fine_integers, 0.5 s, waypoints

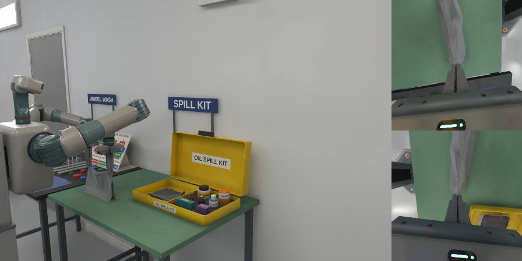R 507 24 164, -1 0 -100, 100 -5 -1, 2. L 517 275 167, 0 0 -100, -100 4 0, 2. Base. Camera -503 -1559 697, 73 66 -16, 67 -74 -1
50659,2438,16396,-22739,-21647,96,242,51666,27460,16696,21714,-22695,-71,238,0,0,0

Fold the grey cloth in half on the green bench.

47612,6386,18504,-25618,-17420,441,184,56083,28372,18820,17646,-25807,-757,203,-3,2,3
